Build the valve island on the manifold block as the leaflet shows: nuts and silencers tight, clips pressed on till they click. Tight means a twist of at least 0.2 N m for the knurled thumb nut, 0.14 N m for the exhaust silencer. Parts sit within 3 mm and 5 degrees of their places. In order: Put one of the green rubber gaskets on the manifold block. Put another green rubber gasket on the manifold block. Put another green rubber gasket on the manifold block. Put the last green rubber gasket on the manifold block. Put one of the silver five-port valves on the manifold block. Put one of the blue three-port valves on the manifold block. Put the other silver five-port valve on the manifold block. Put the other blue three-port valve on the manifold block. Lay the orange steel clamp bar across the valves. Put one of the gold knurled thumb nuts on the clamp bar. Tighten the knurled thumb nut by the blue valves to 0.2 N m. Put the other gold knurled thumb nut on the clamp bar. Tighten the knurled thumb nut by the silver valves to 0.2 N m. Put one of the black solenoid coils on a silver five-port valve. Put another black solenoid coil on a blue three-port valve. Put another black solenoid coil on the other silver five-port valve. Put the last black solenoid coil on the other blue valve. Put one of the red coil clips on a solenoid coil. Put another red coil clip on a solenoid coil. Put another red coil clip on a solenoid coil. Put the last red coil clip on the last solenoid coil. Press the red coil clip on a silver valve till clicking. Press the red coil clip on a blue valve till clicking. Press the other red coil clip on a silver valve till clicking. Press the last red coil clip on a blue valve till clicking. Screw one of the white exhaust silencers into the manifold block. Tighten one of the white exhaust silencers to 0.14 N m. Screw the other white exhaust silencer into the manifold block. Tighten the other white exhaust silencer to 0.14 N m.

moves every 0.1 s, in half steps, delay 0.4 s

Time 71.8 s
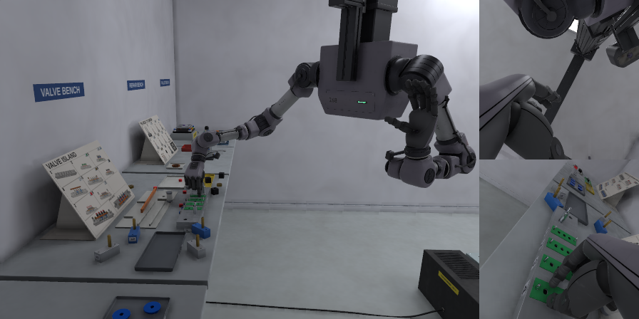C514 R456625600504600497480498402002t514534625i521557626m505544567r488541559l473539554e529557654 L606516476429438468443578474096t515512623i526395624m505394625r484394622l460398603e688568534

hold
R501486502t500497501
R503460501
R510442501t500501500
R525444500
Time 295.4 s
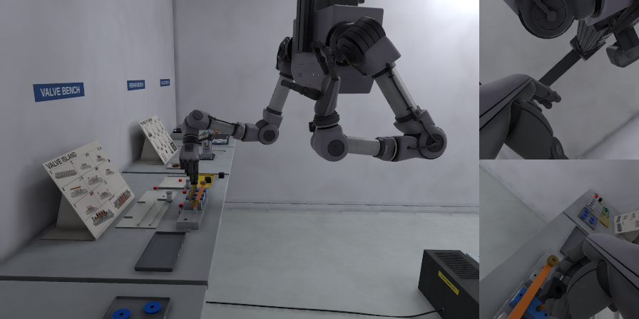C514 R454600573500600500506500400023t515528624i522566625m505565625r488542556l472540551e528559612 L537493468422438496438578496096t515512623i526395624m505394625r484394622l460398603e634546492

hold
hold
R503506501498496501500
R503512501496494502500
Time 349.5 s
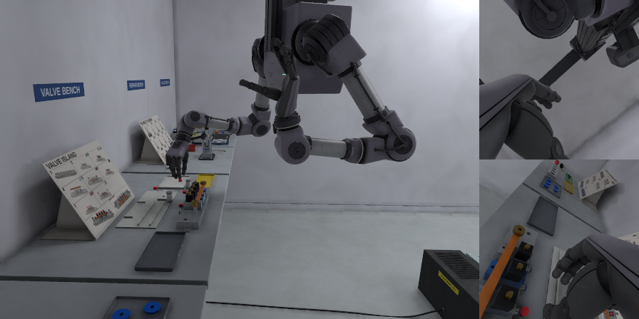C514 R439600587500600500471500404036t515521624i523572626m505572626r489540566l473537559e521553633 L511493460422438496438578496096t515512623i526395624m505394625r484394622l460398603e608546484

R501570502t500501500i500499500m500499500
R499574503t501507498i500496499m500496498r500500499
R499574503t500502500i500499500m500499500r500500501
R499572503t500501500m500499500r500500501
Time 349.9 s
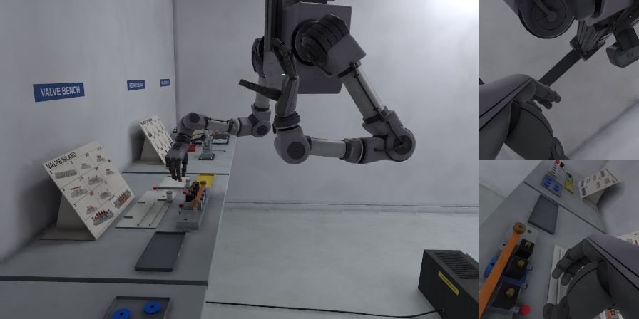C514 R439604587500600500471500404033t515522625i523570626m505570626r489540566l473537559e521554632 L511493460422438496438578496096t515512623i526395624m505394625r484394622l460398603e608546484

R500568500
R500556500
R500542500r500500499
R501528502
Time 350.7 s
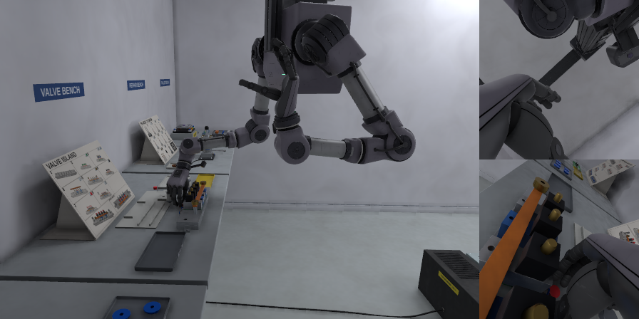C514 R439632588500600500471500404027t515526624i522568626m505568625r489540566l473537559e519559620 L511493460422438496438578496096t515512623i526395624m505394625r484394622l460398603e608546484

hold
hold
R502500499
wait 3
Rt500503500i500496500m500496500
Rt500505500i499494500m500495500
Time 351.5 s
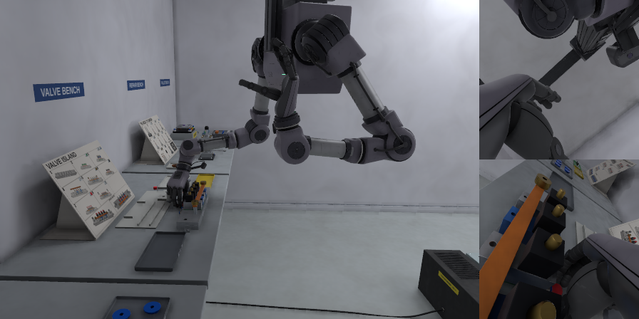C514 R439632588500600500471500404027t515526624i522568626m505568625r489540566l473537559e519559619 L511493460422438496438578496096t515512623i526395624m505394625r484394622l460398603e608546484

Ri499494500m500495500
Rt500504500i499494500m500495500
Rt500504500i499494500m500495500
Rt500504500i499494500m500495500
Rt500499500m500494500
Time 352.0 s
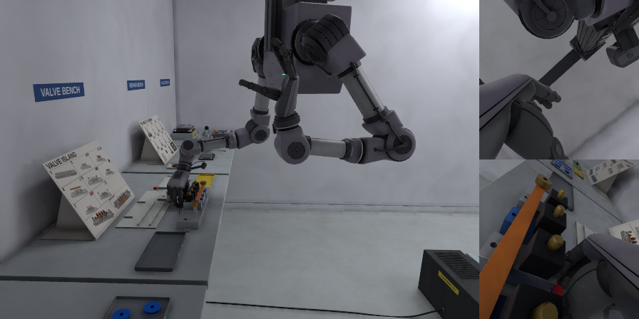C514 R439632588500600500471500404020t515529624i522564626m505564625r489540566l473537559e519559619 L511493460422438496438578496096t515512623i526395624m505394625r484394622l460398603e608546484

Rt501505499i500497499m500498499
Rt501511497i500495498m500497498r500500498l500501498
Rt501516495i500495497m500497497r500500497l500500497
Ri500494497m500496497r500500497
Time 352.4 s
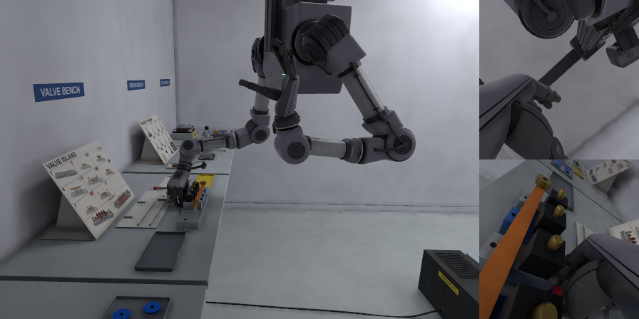C514 R439632588500600500471500404013t515531625i521558626m505559626r489540566l473537559e519559619 L511493460422438496438578496096t515512623i526395624m505394625r484394622l460398603e608546484

Rt501514496i499492497m500493497r500500497l500500498
Rt501512497r500500497l500500498
Rl500500498
Rt502513496r500500497l500500498
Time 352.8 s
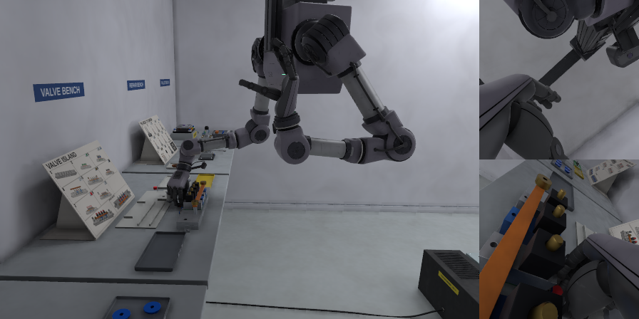C514 R439632588500600500471500404010t515533624i521558625m505559625r489540564l473538557e519559619 L511493460422438496438578496096t515512623i526395624m505394625r484394622l460398603e608546484

R499492498
R499478498t502514496m500494498r500501497l500501498
R500458500
R501434502
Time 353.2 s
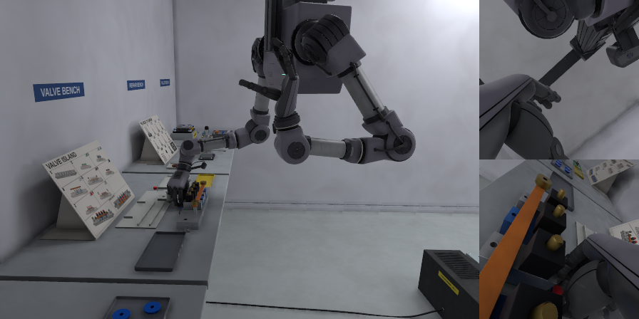C514 R439632588500600500471500404010t514532624i521557625m505558625r489540560l473537554e519559619 L511493460422438496438578496096t515512623i526395624m505394625r484394622l460398603e608546484

R501414502r500501499l500501499
R500404500
R516410500
R547430502r500501499l500501499
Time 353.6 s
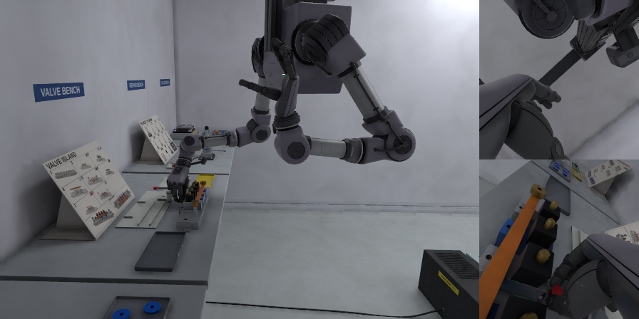C514 R439625588500600500471500404010t515533624i521557625m505558625r488541557l473538552e520558621 L511493460422438496438578496096t515512623i526395624m505394625r484394622l460398603e608546484

R564464501
R562492500
R540506498
R518504499
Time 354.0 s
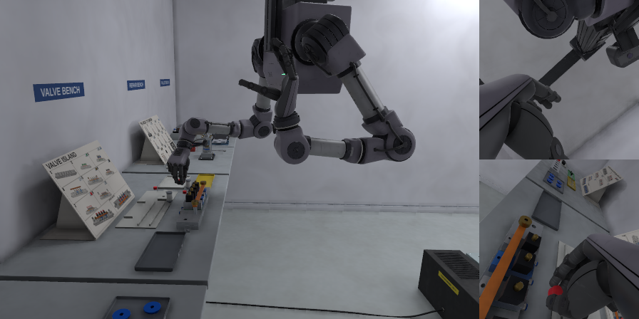C514 R442606588499600500471500404010t515533624i521557625m505558625r488542556l472539552e523555630 L511493460422438496438578496096t515512623i526395624m505394625r484394622l460398603e608546484

R504502500499498498500
hold
R498500501
hold
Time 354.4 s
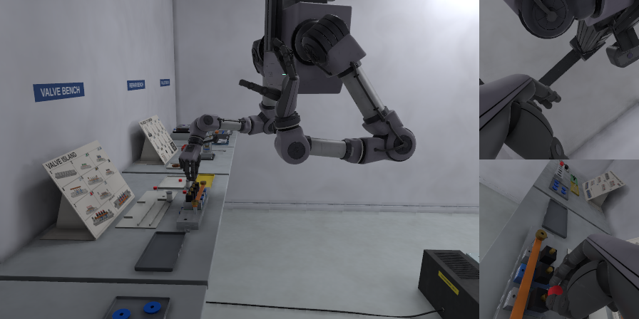C514 R453604588500600500471500404010t515533624i521557625m505558625r488543556l472540551e533551637 L511493460422438496438578496096t515512623i526395624m505394625r484394622l460398603e608546484

R500504500502500499500
R499510498505500497500
R499514498505500497500
R497514499
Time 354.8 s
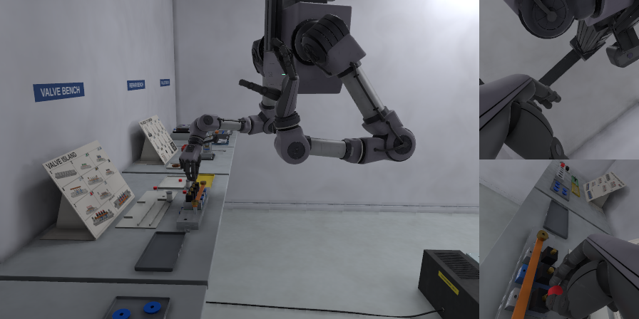C514 R453604588501600500472500404010t515533624i521557625m505558625r488543556l472540551e533551638 L511493460422438496438578496096t515512623i526395624m505394625r484394622l460398603e608546484

R500510500502500499500
R500504500
hold
hold
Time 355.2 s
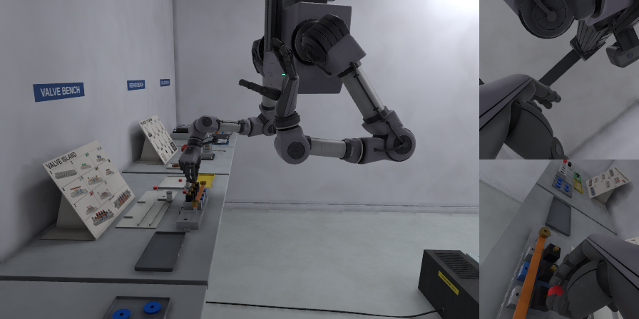C514 R453606588502600502472503404010t515533624i521557625m505558625r488543556l472540551e533553634 L511493460422438496438578496096t515512623i526395624m505394625r484394622l460398603e608546484

R500502500
R500504500
R500506500
R500506500
R500504500
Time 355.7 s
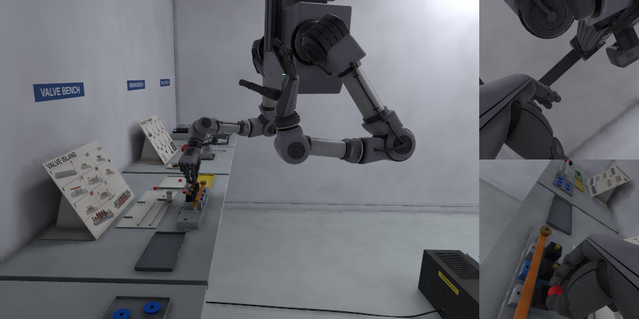C514 R453607588502600503472504404010t515533624i521557625m505558625r488543556l472540551e533553633 L511493460422438496438578496096t515512623i526395624m505394625r484394622l460398603e608546484

hold
hold
R500506500
R500510500
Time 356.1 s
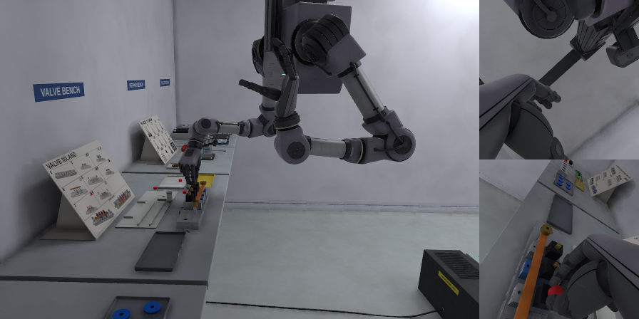C514 R453608588502600503472504404010t515533624i521557625m505558625r488543556l472540551e533554632 L511493460422438496438578496096t515512623i526395624m505394625r484394622l460398603e608546484

Rt501514496i500493498m500493497
R500502500
hold
hold
